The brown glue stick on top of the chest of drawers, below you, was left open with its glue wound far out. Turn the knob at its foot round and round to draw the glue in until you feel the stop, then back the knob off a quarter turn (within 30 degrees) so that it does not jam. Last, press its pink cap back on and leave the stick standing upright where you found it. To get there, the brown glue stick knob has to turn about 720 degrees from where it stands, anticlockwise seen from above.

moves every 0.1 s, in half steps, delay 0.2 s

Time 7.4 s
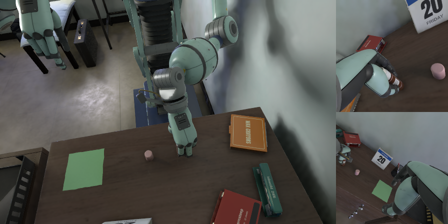C555 R430574346499600500515500401035t515512624i515581625m506543575r490540566e360568398 L500638312500600500463500593016t515469624i524438626m506438625r490459560e538602406

R498530466519518486500t500505500i500495500 L496478500500500502500e498470480
R498546446530530479500t500504500i500495500 L492468499500500504500e495466476
R497556434537538474500t500504500 L483462496502496516500r500499499
R498560432541540471500i500496500m500500499r500500499 L479462492506494534500
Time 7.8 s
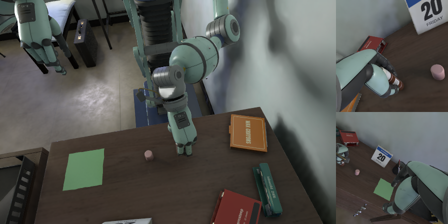C555 R430578340507599510505510401028t515517624i515576625m506543575r490540566e364571396 L500635312499600500463500593016t515469624i524438626m506439625r490458557e540599404

R501560436541542469500t501513498i502487498m500500497r500500497 L473464491507492547500e490478485
R501558441541544469500t500501500i500499500m499500500r500500499 L467468492508492551500e496474484
R504554447541542471500m500500501r500500501 L463472490508492549500e496474484
R507550451541542471500i499506501 L458474489508490549500e492474485
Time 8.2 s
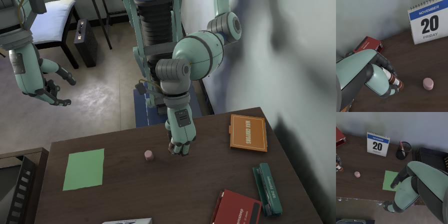C555 R431592326536587534481542411014t516526624i516566624m506543573r490540564e372577391 L493627310472596503460486591016t515469624i524438626m506439625r490458556e540596402

R507548457541542469500 L456478489508490549500e488478487
R510544461543544469500 L454480489506490552500e489480489
R513542468543544471500 L455484493506492552500e491482489
R515536476541542471500 L457486493506492550500e485486492
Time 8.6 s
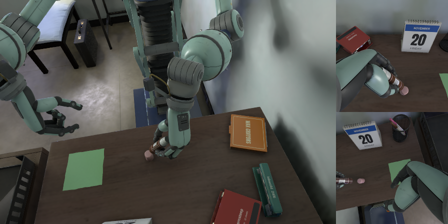C555 R433602315566562542470573439022t515521624i515572625m506543574r490540566e383580386 L482622307438579505464466587016t515469624i524438626m506438625r490458556e540594401

R518534482541542471500 L459486497508490549500e483492494
R519532488541542469500 L460488501508490549500e485496496
R521528492543542469500 L466490502506490550500e486502500
R524524497543542471500 L473490507506492550500e484508504
